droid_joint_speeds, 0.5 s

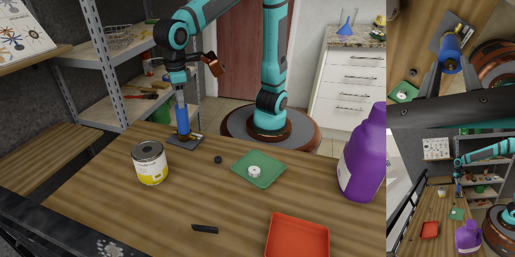R joints 29 3 103 0 73 -150, 605 -298 166, 0 0 -100, -86 -51 0, 32. Camera 1254 -1 542, -76 -31 -57, -31 95 -9

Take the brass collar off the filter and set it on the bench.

[0.00, 0.00, 0.00, 0.00, 0.00, 0.00, 0.88]
